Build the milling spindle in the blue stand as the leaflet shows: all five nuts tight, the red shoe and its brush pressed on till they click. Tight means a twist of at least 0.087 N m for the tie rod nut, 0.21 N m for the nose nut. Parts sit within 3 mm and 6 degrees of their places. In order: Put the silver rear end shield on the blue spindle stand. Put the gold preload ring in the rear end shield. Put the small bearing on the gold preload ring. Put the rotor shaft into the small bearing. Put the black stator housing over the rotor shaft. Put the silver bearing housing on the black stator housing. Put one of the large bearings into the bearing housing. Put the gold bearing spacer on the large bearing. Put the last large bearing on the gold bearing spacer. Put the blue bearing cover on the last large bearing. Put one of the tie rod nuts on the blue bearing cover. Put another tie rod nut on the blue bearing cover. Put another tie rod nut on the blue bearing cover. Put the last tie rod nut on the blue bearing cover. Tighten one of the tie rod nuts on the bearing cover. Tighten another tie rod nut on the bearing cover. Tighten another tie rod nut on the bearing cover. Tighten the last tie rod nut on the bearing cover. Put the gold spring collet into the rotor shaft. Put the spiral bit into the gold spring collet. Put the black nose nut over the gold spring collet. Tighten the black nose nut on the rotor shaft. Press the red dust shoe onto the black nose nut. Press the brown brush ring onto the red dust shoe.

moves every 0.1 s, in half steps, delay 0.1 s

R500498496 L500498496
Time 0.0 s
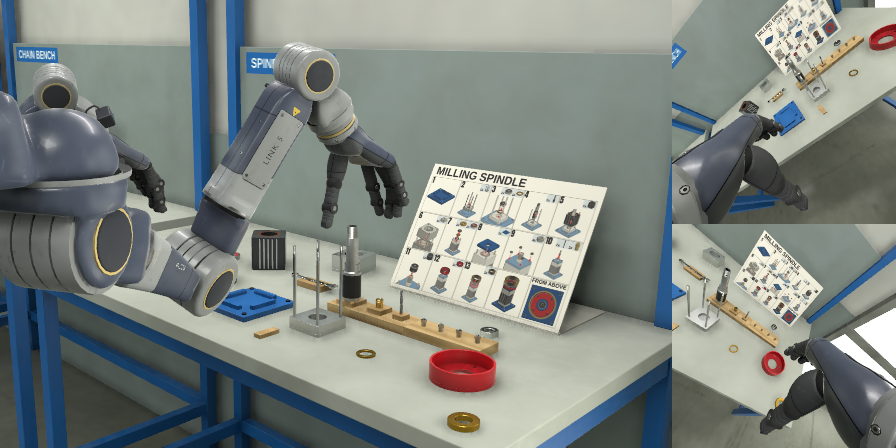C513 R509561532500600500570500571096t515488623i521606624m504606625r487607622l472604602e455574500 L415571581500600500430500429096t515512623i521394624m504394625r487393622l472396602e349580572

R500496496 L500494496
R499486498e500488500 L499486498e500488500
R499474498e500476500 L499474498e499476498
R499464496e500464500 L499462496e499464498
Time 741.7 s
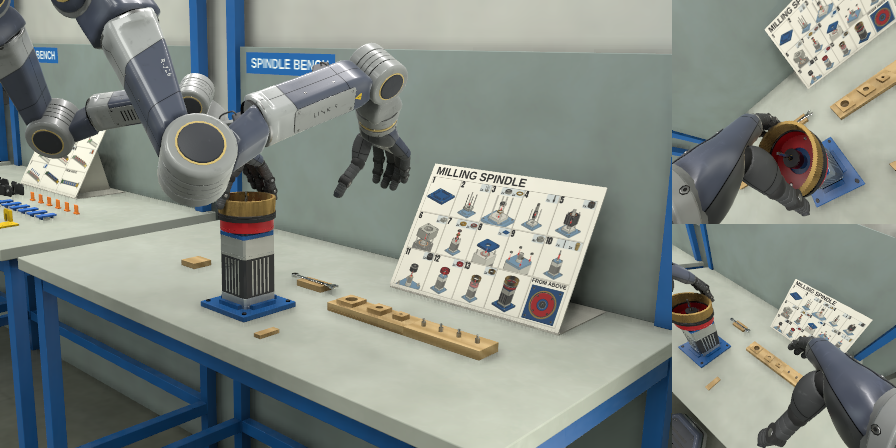C513 R512558571470594517549500587096t515477617i521617618m504617619r487617615l472614595e458537494 L457578639498600499430497428096t516517621i522384618m504386622r488390620l472393600e364543638

Lt501513491i499486488m500490491r500489492l500490492
L498500501t499510493i499491493m500494495r500491494l500491493
Lt496504496i500499499r500494496
Lt499500499i500504504m500501500
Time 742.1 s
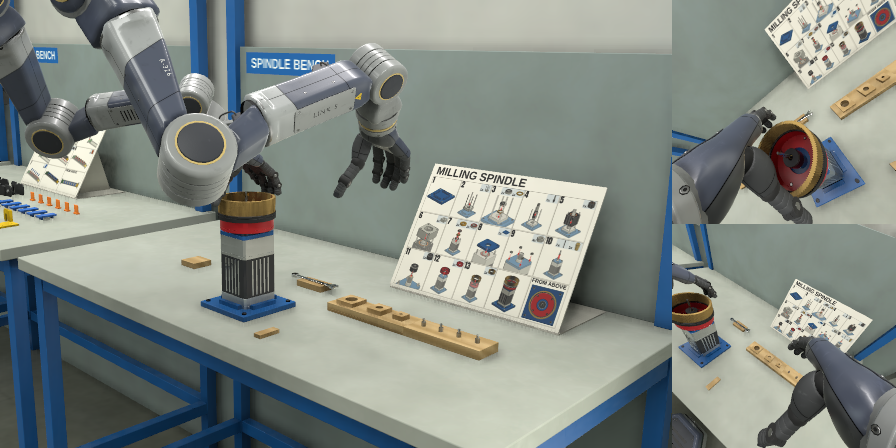C513 R512559571470594517549500587096t515477617i521617618m504617619r487617615l472614595e458537494 L457578639498600499430498428096t516529614i521372608m504377615r488380613l472382592e364543638

Li500506505m500501500l500499499
Li500504504
hold
hold
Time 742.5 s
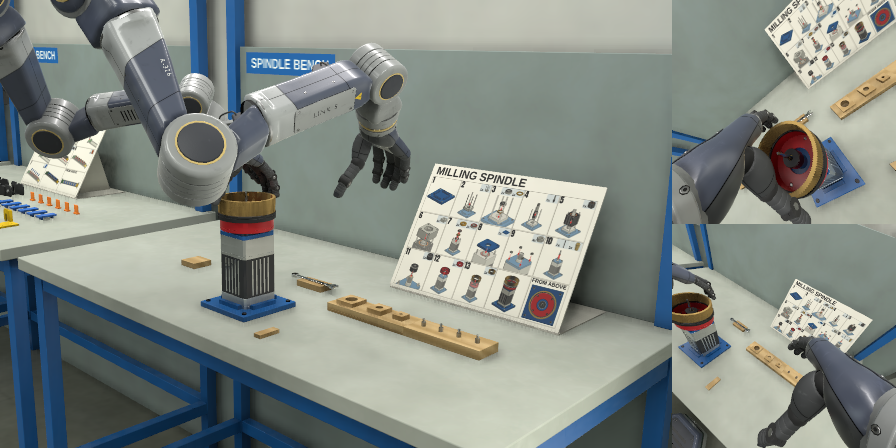C513 R512558571470594517549500587096t515477617i521617618m504617619r487617615l472614595e458537494 L457578639498600499430498428096t515528613i521378614m504378615r488378612l472382592e364543638

hold
L497474499
L493448503t500503498i500495496m500495496r500494495l499495495
L474442516497502497500t500508493i500492493m500492493r500491493l498493493
L452450533494506496500l498494493
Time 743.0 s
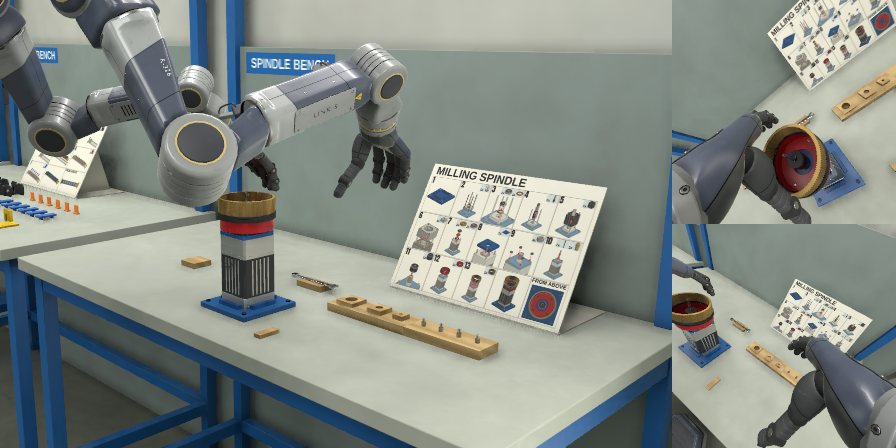C513 R512559571470594517549500587096t515477617i521617618m504617619r487617615l472614595e458537494 L456571640498600499430498429096t515530612i521376612m504375613r488375610l471380589e363542639

L433466549493508494500e433514504
L420482560493508492500e417520490
L415488564491508493500
L414490562491508493500r500500499
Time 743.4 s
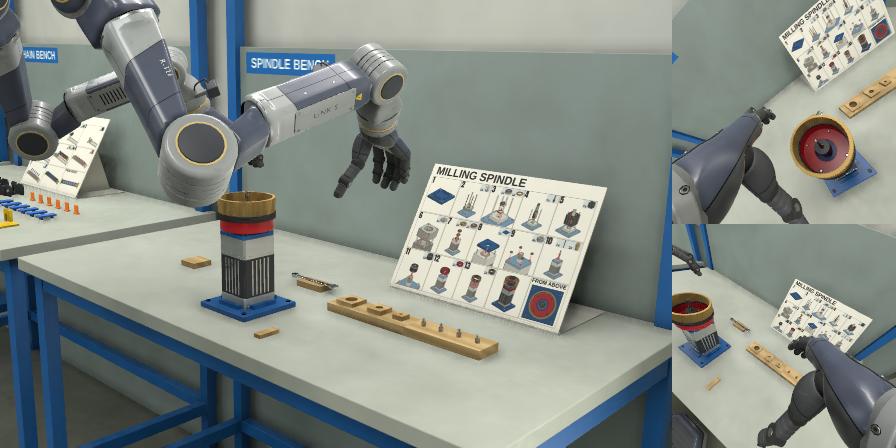C513 R512558571470594517549500587096t515477617i521617618m504617619r487617615l472614595e458537494 L442565651503600493426498433096t515536606i521371607m504370608r488369605l469375584e346546637

L414490562491508493500
L416490561491508493500e445508472
L416490561491508493500e452502481
L415490564491508493500
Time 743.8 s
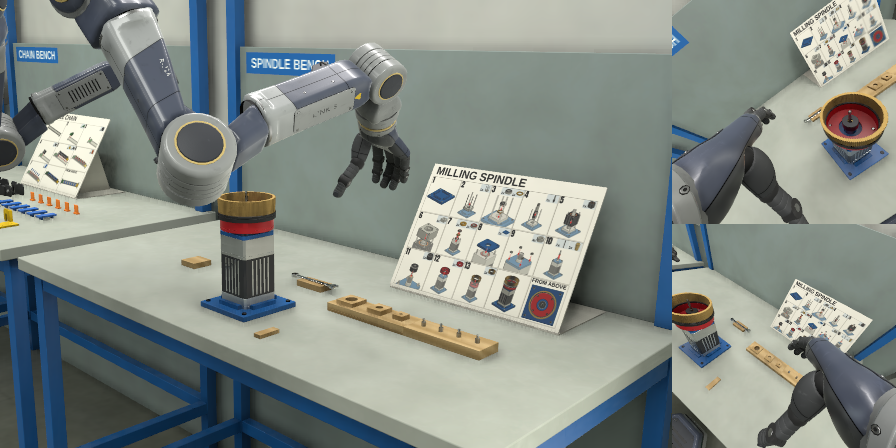C513 R512558571470594517549500587096t515477617i521617618m504617619r487617615l472614595e458537494 L426563662508599487422498437096t515536606i521371607m504370608r488370604l469375584e336549631

L415490564491508493500
L414490562491508493500
L414490562491508493500
L416490561493508492500e466480523
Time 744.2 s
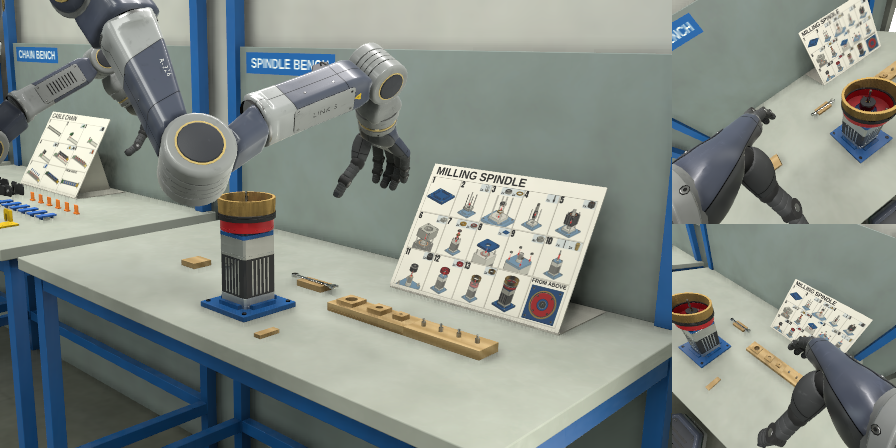C513 R512558571470594517549500587096t515477617i521617618m504617619r487617615l472614595e458537494 L406561678513597479418499443096t515536606i521371607m504370608r488370604l469375584e327548629

L421490557493508494500
L428490553493508494500
L443492541494506496500
L459494528495504498500
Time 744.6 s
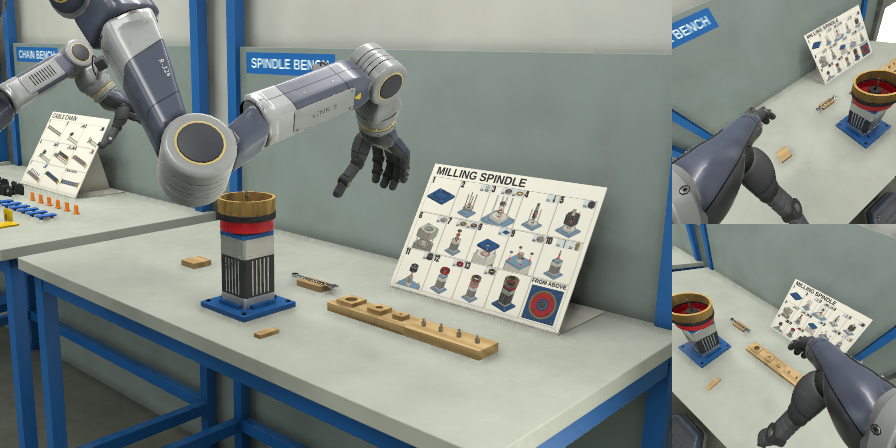C513 R511558571470594517549500587096t515477617i521617618m504617619r487617615l472614595e458537494 L392559689516595473415500447096t515536606i521371607m504370608r488370604l469375584e322544633

L480496514
L493498503
hold
hold
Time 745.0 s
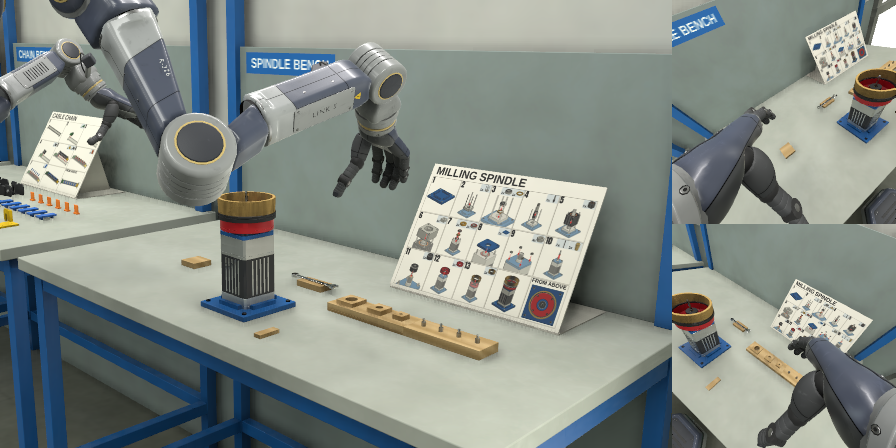C513 R511558571470594517549500587096t515477617i521617618m504617619r487617615l472614595e458537494 L386558693517594471414500449096t515536606i521371607m504370608r488370604l469375584e320542636

hold
hold
L499500498
L501502497
hold
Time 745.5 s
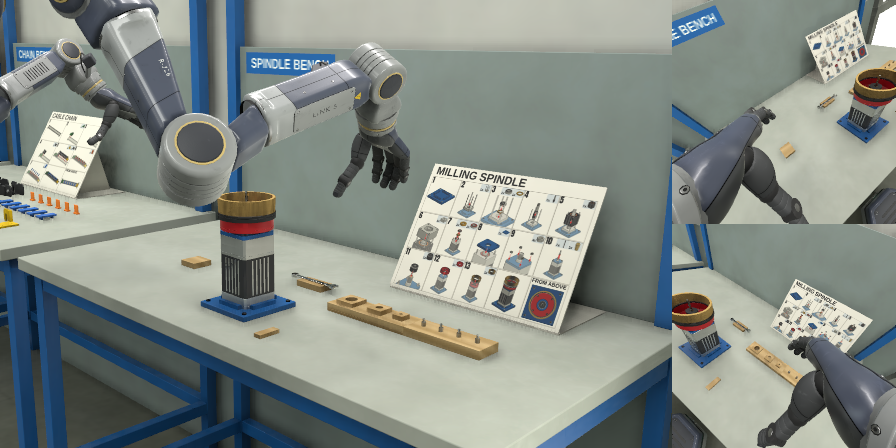C513 R511558571470594517549500587096t515477617i521617618m504617619r487617615l472614595e458537494 L387558693517594471414500449096t515536606i521371607m504370608r488370604l469375584e320542635

hold
L497498499
hold
hold
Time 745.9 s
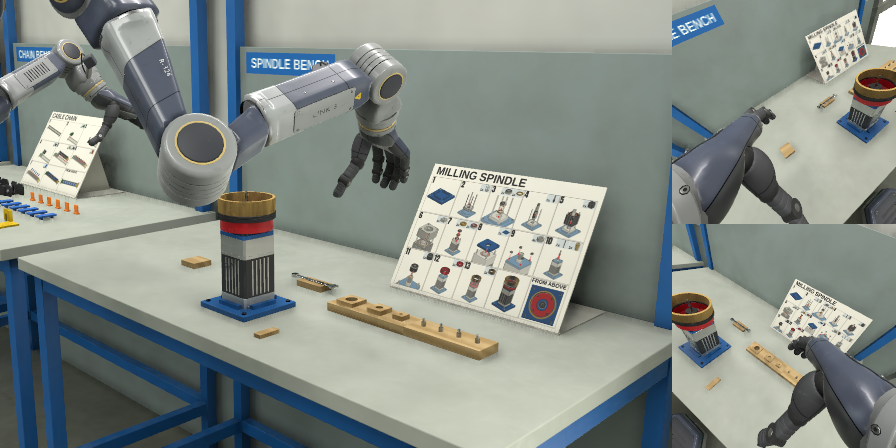C513 R511558571470594517549500587096t515477617i521617618m504617619r487617615l472614595e458537494 L387558693517594471414500449096t515536606i521371607m504370608r488370604l469375584e320542635

hold
hold
hold
hold
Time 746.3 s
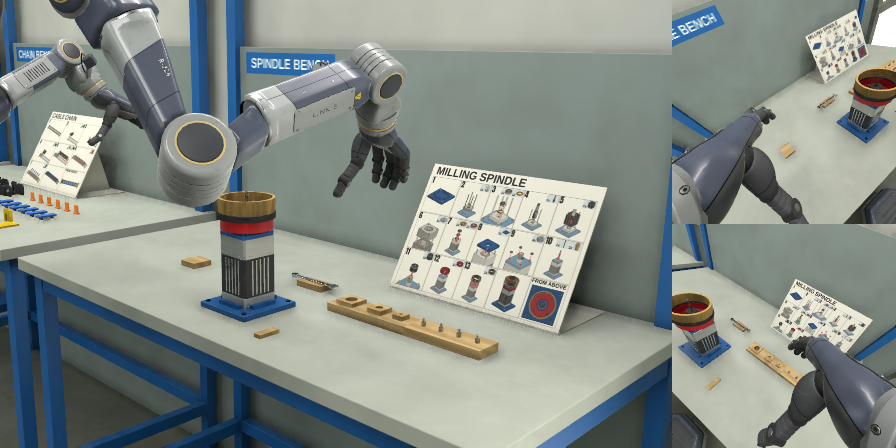C513 R511558571470594517549500587096t515477617i521617618m504617619r487617615l472614595e458537494 L387558693517594471414500449096t515536606i521371607m504370608r488370604l469375584e320542635

done
